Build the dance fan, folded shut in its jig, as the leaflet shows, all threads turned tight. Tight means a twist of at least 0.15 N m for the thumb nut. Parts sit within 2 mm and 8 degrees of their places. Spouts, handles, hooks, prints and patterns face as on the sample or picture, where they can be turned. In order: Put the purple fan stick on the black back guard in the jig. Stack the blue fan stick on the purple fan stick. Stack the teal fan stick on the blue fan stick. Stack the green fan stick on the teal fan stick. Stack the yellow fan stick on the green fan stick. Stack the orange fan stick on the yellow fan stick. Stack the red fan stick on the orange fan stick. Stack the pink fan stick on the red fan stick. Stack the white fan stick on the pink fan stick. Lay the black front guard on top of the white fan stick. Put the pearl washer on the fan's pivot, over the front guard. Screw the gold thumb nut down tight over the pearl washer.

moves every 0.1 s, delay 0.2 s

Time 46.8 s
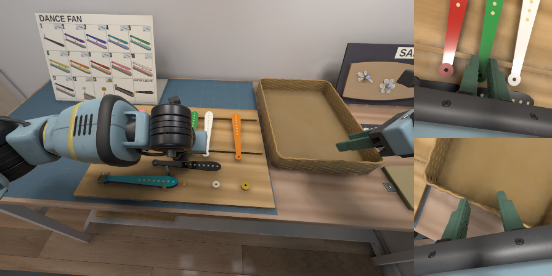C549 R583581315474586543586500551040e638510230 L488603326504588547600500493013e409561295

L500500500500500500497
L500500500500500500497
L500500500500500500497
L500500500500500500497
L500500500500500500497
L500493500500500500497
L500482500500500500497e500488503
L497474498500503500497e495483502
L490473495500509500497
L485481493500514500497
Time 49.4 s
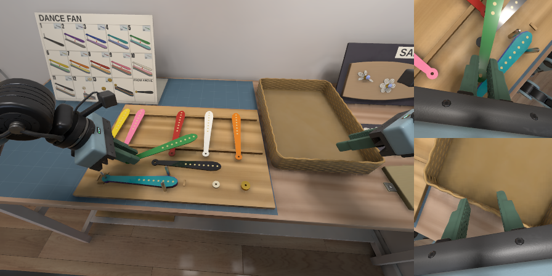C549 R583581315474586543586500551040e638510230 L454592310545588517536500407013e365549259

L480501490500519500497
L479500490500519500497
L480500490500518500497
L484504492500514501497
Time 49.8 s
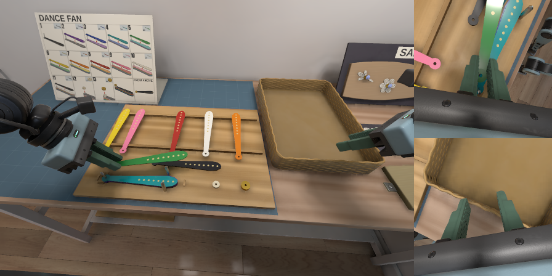C549 R583581315474586543586500551040e638510230 L445592305548588504509499400013e361548252

L491510495500508501497
L496511498500504500497
L499506500500502500497
L500502500500501500497
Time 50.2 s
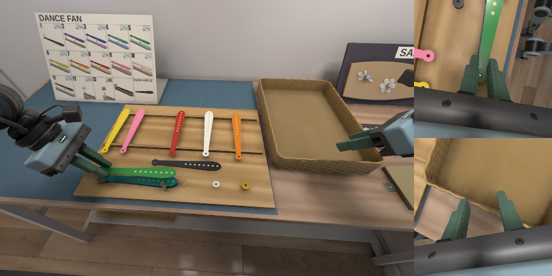C549 R583581315474586543586500551040e638510230 L440595303548588497494499400013e360548250

L500500500500500500497
L500500500500499500497
L500500500500500500497
L500500499500500500497
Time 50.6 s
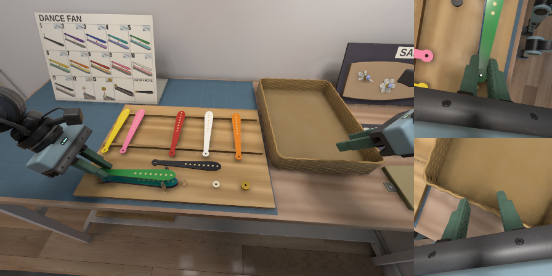C549 R583581315474586543586500551040e638510230 L440596303548588496494499400013e360548250

L500501499500499500497
L500503499500499500497
L500505500500500500497
L500507500500500500497
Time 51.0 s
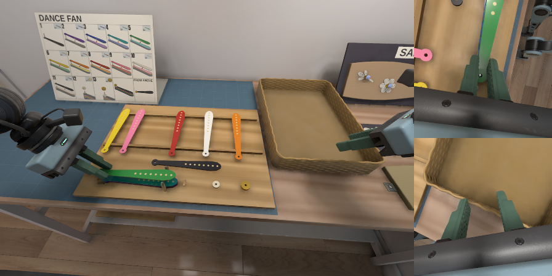C549 R583581315474586543586500551040e638510230 L440596303548588497494499400013e360548249

L500509500500500500497
L499508500500500500497
L499505500500500500506
hold
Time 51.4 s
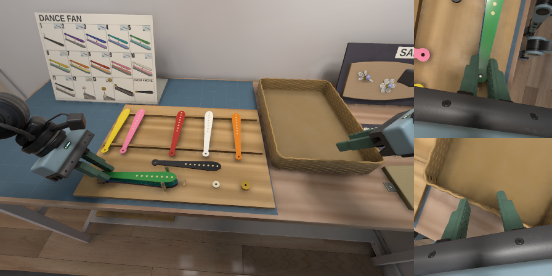C549 R583581315474586543586500551040e638510230 L440599303548588497494500400013e360549249

hold
L500502500
L500500501
L500502501
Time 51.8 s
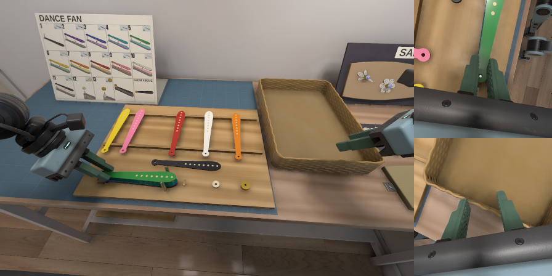C549 R583581315474586543586500551040e638510230 L440599303548588497494500400013e360549249

L500504500
hold
hold
hold
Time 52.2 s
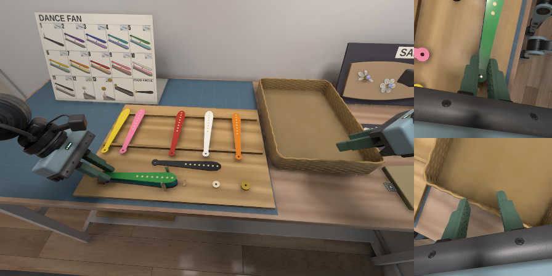C549 R583581315474586543586500551040e638510230 L440600303548588497494500400013e360549249

L500505500
L500509500
L500507500
hold
hold
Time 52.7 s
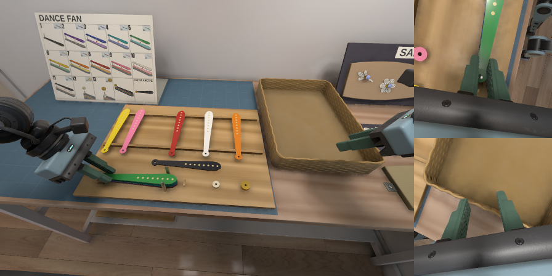C549 R583581315474586543586500551040e638510230 L440602303548588497494500400013e360550249

hold
L500500500500500500511
hold
hold
